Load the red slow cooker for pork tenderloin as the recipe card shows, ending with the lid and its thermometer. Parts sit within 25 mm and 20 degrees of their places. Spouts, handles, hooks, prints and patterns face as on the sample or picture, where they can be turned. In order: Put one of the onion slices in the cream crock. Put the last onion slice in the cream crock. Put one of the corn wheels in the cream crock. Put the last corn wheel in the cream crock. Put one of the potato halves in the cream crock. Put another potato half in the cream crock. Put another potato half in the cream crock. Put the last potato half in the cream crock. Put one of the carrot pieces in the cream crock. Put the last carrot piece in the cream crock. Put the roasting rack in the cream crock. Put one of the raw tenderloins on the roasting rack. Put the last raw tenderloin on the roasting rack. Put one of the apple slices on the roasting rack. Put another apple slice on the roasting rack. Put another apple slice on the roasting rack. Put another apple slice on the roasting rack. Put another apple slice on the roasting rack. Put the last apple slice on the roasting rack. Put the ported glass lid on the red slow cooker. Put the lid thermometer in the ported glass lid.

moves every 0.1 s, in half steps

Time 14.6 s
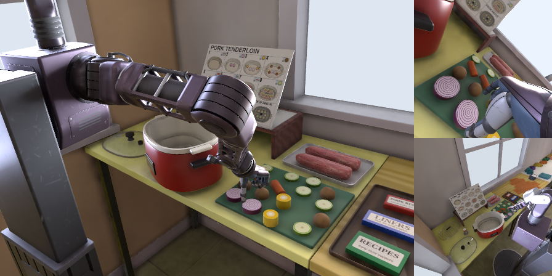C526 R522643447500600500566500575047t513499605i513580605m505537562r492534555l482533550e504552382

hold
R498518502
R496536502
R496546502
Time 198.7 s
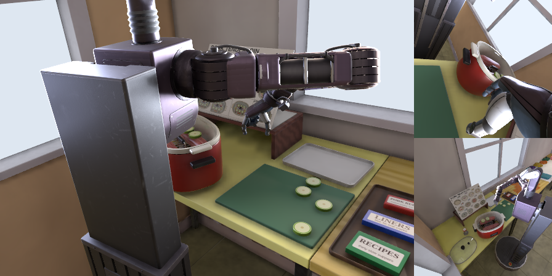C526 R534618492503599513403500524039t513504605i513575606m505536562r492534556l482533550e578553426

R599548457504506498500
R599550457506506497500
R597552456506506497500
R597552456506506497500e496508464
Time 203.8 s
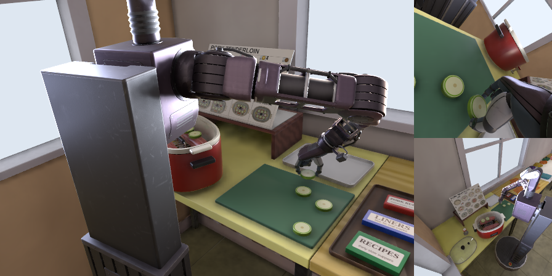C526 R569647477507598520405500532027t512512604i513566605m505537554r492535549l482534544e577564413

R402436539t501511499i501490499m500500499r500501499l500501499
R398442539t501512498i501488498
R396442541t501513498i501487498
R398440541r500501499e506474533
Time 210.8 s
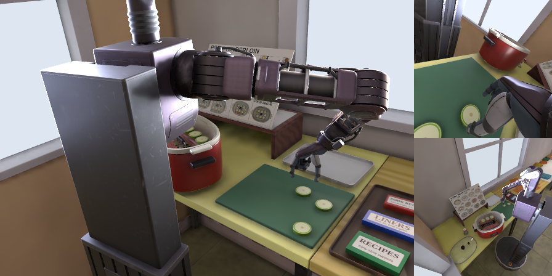C526 R564644463491598481410500545039t512504605i512575605m505537562r492534556l482533550e577562413

hold
R498518500
R500536498
R498544498
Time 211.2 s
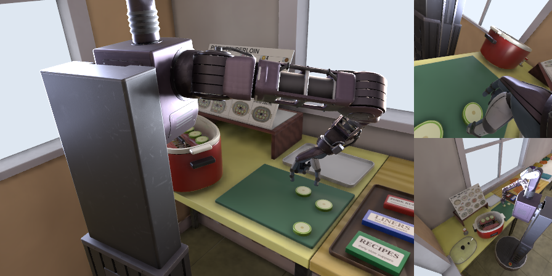C526 R564648463490598481410500545039t512504605i512575605m505537562r492534556l482533550e577564414

R498542498t500503500i500497500
R498538500i500496500r500500499e496516517
R498532500i500498500e498512518
R498518500t500502500i500496500
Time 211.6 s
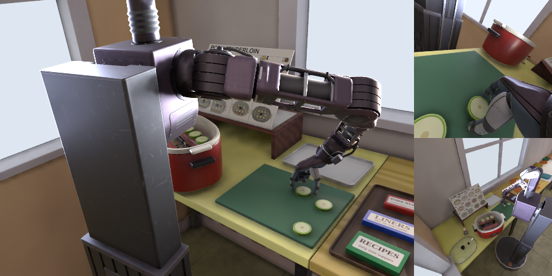C526 R564655463490598481410500545035t513506605i512572605m505537562r492534555l482533550e576567418

Rt500500499i500501500
Rt500503500i501496500
Rt500509500i501491500m500500498r500500498l500500498
Rt500513500i501486499m500500497
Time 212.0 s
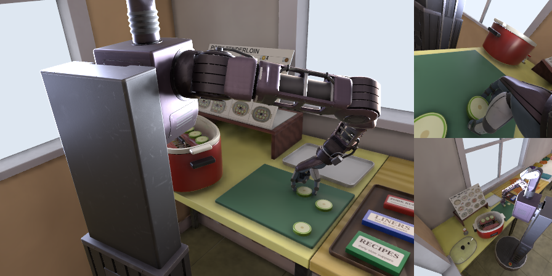C526 R565655463491598481410500545029t513509605i513566606m505537561r492534554l482533549e576568418

Rt500513499i500488498r500500497
Rt500514498i500488498m500500497l500500498
Ri501489498r500500498
Rm500500497r500500498l501500498
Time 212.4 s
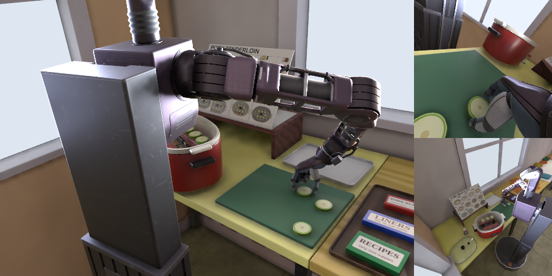C526 R564655463491598481410500545026t513511604i512564605m505537557r492533551l482533547e576567418

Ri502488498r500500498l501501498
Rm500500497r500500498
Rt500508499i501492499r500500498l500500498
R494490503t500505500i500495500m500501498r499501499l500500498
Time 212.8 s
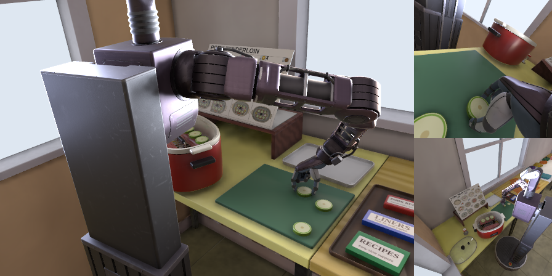C526 R564655463491598481410500545026t513511604i513564605m505537555r492533549l483534545e576568418

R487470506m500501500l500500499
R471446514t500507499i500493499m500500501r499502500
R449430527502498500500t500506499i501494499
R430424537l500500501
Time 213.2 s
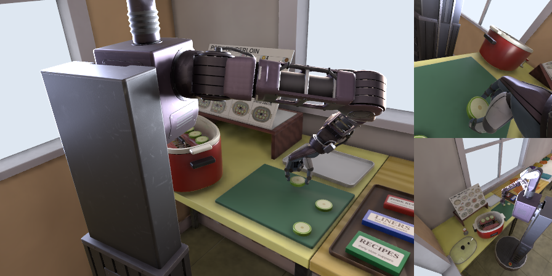C526 R558645466491598482410500544027t513511604i513565605m505537555r491535549l482534544e577563416

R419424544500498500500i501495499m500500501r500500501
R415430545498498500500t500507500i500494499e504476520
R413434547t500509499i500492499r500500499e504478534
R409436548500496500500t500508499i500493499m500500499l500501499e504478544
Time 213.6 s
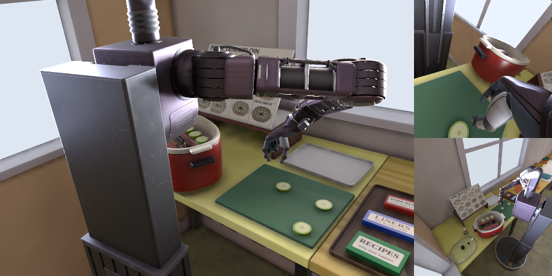C526 R541631475492598481410501543016t513519604i513557604m505537556r491535549l482534545e578558419

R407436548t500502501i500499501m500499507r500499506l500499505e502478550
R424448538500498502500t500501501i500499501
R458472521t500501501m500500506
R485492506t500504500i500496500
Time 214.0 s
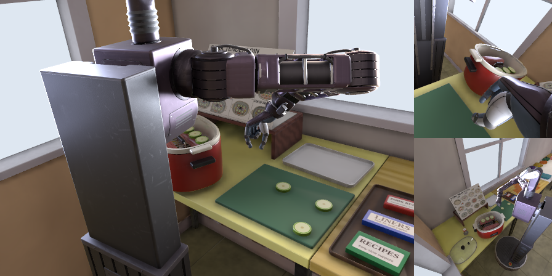C526 R529623482492598481409500541012t513521605i513555605m505536562r491534555l482533550e578555427

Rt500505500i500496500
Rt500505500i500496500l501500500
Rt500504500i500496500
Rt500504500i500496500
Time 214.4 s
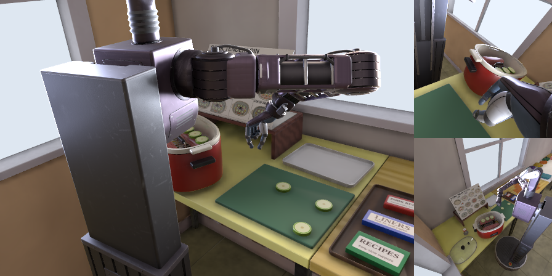C526 R529623481491598481409500541004t513527604i513551605m505536562r491534555l482533550e578555427

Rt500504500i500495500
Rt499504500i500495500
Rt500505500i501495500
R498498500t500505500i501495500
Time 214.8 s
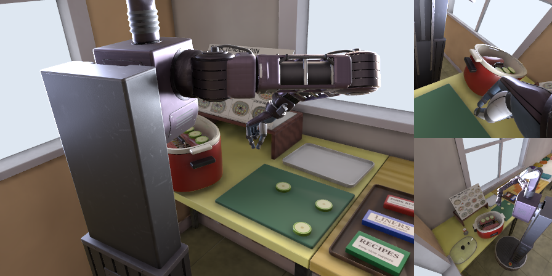C526 R530623482491598481409500541000t513531605i514546606m505536562r491534555l482533550e578555427

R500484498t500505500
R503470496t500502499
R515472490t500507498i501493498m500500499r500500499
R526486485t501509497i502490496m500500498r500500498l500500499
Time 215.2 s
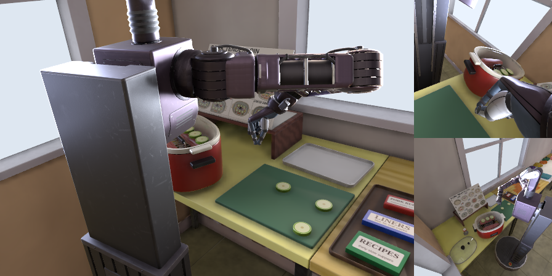C526 R532619480491598481409500541000t512534604i514543605m505536562r491534555l482533550e578553424

R545512476500502500500t500501499i500498499
R559534470t500484501i498517502m499500500r501500500
R562556466500504500500t501474501i498526501m500500501r500500501l500500501
R559568468t500472500i498529500m500500502
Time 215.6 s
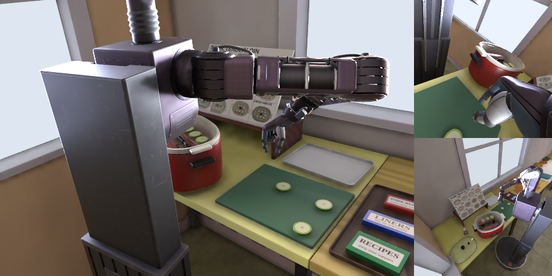C526 R543626474490598482410499543019t513517606i513561607m505536562r492534555l482533549e578555417

R549580474500504498500t500482499i499519498e497522494
R538582481r500500501
R521568489
R507546495
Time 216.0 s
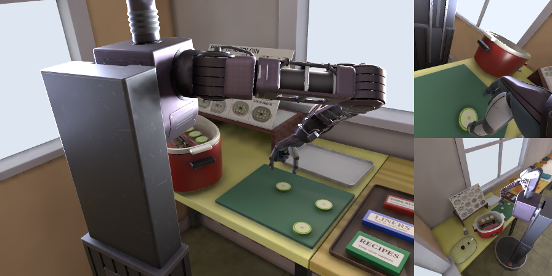C526 R550641471491598481410500544038t513504605i512575605m505536563r492534556l482533550e578560417

R502524500
R500512500
R498506500
hold
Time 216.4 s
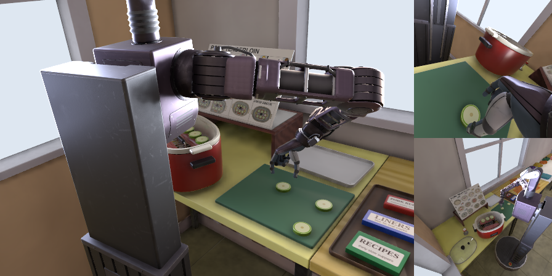C526 R550644471491598481410500544039t513504604i512575605m505536563r492534556l482533550e577562418

hold
hold
R498516500
R498536498
R500546498
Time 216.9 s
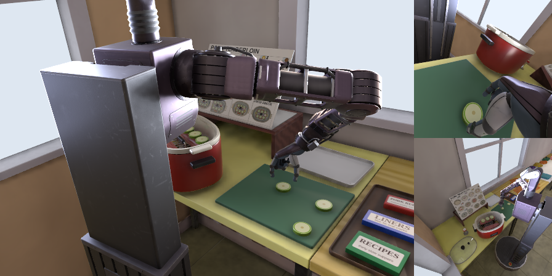C526 R550648471491598481410500544039t513504604i512575605m505536563r492534556l482533550e577564419

R500542500t500501500i500498500
R498536500t500506500i500493500m500500499r500500499l500500499
R498530500t500501500i500499500r500499500l501500500
R498518500t500505500i500495500r500500499
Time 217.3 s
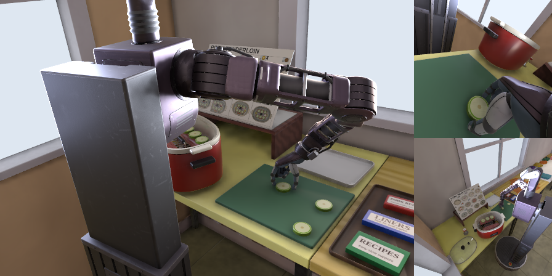C526 R550655471491598481410500544034t513507605i512571605m505536562r492533555l482533550e576568422

R498508500t500499500i500502500r500500501l500500501
Rm500500501
Rt499504500i500495500
Rt500505500i500495500
Ri500495500r500500499
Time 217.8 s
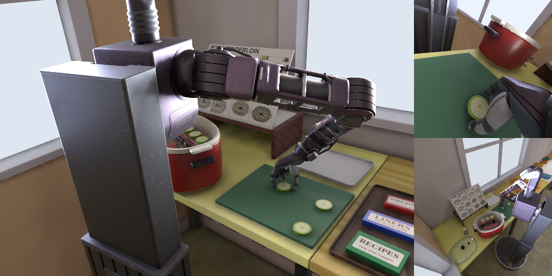C526 R550655471491598481410500544031t513508605i512568605m505536563r492534556l482533550e576569422

Rt500505500i500495500
hold
Rt500503500i501498500
Rt500507499i501494499m500500498r500500499l500500498
Rt500512499i501489499m500500497r500500497l501500498
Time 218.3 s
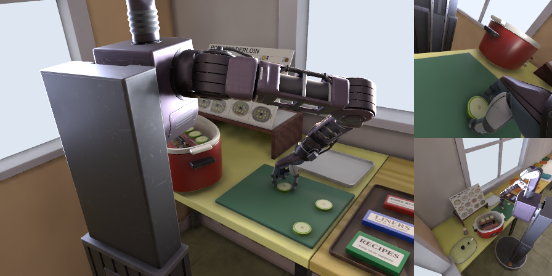C526 R550655471491598481410500544028t513510604i513565605m505537562r492534555l482533550e576569422

Rt500513499
Rt500514498i501488498m500500497l501500498
Rt501514498i502487498m500500497r500500498
Ri501487498r500500498l500500498
Rm500500497r500500498l500500498
hold
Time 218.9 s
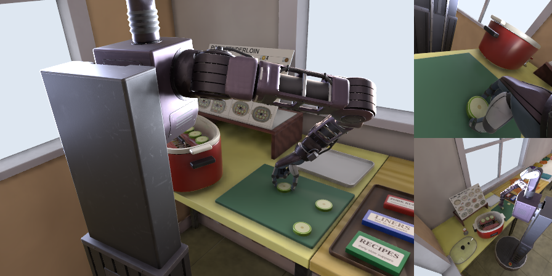C526 R550655471491598481410500544026t513512604i512564605m505537557r492534551l482533546e576569422

R494490503m500500497r500500498l500500498
R489468505e505478495
R475444513t501511499i502489498m500500498r500501498l500501498e507468495
R458422521t500507500i501493499m500501499e508462497
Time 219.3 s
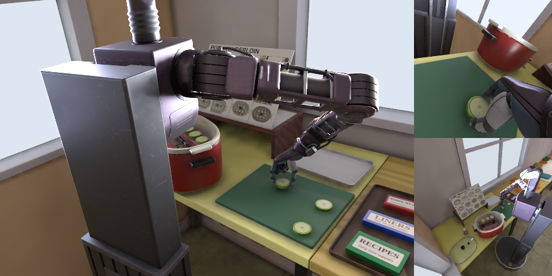C526 R549652471491598481410500544026t513512604i512564605m505537554r492533549l482533545e577566422

R441412530500498500500t500505500i501494499m500501500e508458501
R432408535t500506499m500500501r499501501l500500501
R426412538t501508499i501493499m500500502
R424414540498498500500t501510499i501492499m500500501r500501500
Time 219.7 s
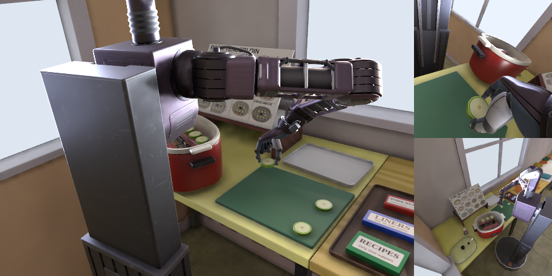C526 R537633478492598482410500543027t513511604i513565605m505537555r491535549l482534544e578558424

R420418540498496502500t501511499i501490499r500501499l500501499
R417424543500496502500t501512499i501489499m500500498
R413430543500496500500t500513498i501488498r500501499e493464569
R409436546500496500500t500511499i501489498r500501499l500500499
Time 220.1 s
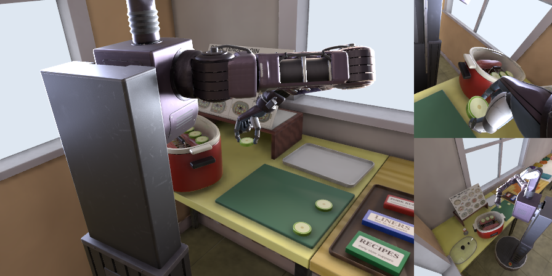C526 R521618486492598481409500541027t513511604i513565606m505537554r492536548l482535544e578552434

R403446546500496500500t500507500i500493499r500500499
R399456549500496502500t501506499i501494499m500500501r500499501l501500501
R395470549500496502500m500500502e459478604
R393482550500494502500
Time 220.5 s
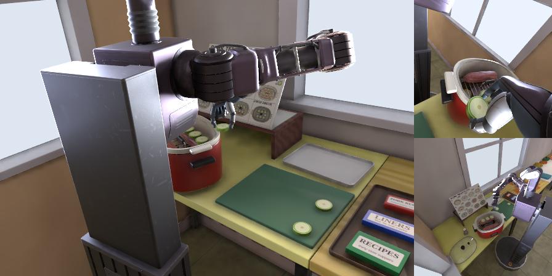C526 R502609496492598480408500538027t513511604i513565605m505537554r492535548l482535544e572547453

R391494550t500508499i501493499l500499501
R389500550500496500500t500509500i501491499
R391506550502496500500t500510500i500490499m500500499r500501499l500500499e423496596
R391512550t501512499i501489498e416502589
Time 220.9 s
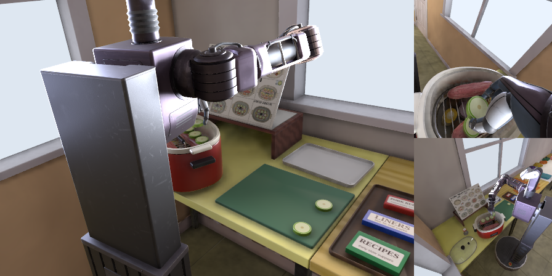C526 R481608506493598480406501535027t513511605i513565605m505537555r492535549l482534544e559545474

R393520550502498500500t501513498i501488498m500501498e415512579
R393524550500498500500t501514498i502487498r500500499e409524574
R397530549e410526566
R401536547502498502500i501487498
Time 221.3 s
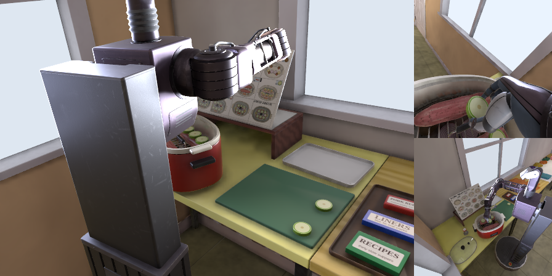C526 R460613515494598479406501533027t513512605i513564605m505538553r492536548l482535543e541549489

R418538537e426550536
R447534525e452556518
R473528513e476550505
R491518505t500511499i501489499l500501499e492536499
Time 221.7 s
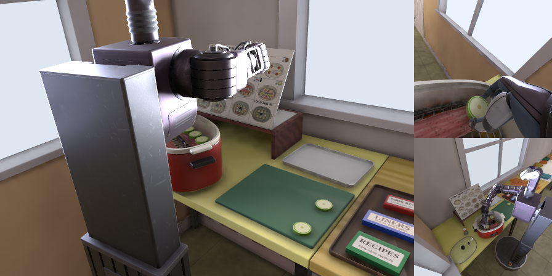C526 R448619521493598480405500533027t513512605i512564605m505538553r492536547l482535543e530559493

R496508500t500507499i501493499e498518498
Rt500506499i501494499m500499501r500500501l500500501e500512498
Rm500499502
Rr500499502l501499502
